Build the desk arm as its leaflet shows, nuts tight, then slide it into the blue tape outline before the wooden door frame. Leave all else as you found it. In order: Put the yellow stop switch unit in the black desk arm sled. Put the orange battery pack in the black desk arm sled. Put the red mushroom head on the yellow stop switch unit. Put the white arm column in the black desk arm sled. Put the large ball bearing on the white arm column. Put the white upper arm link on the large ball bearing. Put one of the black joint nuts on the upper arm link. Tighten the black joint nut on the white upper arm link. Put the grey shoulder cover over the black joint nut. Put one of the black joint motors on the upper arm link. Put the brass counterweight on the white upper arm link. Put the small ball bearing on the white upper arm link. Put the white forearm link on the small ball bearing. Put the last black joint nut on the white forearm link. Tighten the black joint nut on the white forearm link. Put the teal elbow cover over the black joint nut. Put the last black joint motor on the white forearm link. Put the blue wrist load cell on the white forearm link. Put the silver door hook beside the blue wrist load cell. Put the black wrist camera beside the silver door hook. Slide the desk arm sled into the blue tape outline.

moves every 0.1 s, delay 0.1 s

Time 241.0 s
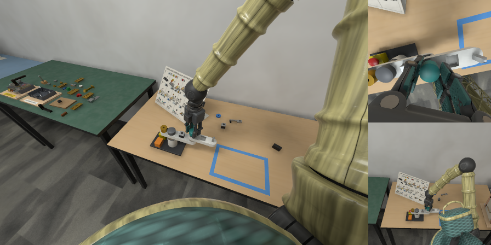C545 R514631362501600500563500423036e565472324 E484545

R500505500
R500505500
R500505500
R500505499
R500504499
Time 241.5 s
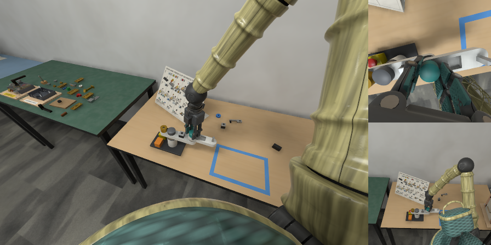C545 R514634362500600499564500423036e565473325 E484545

hold
hold
R500502499
R500501499500500499514
hold
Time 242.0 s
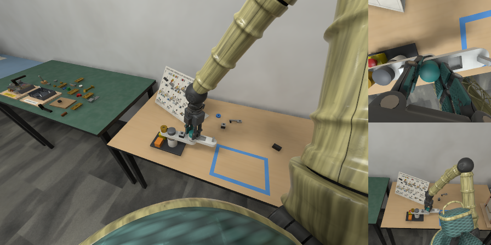C545 R514634362499600500563500423037e564472325 E484545

hold
hold
hold
hold
R500493500
R501485501500501500500
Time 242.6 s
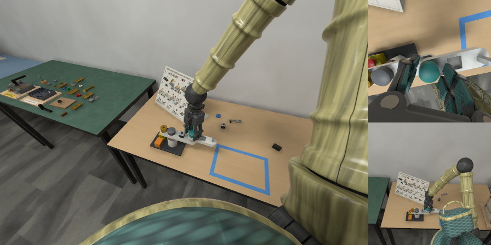C545 R514634362500600500563500423051e565472324 E484545

R506478505500503500500
R513476511500506500500e528495487
R522487518500510500500
R529503524499514500500
R533515529499516500500
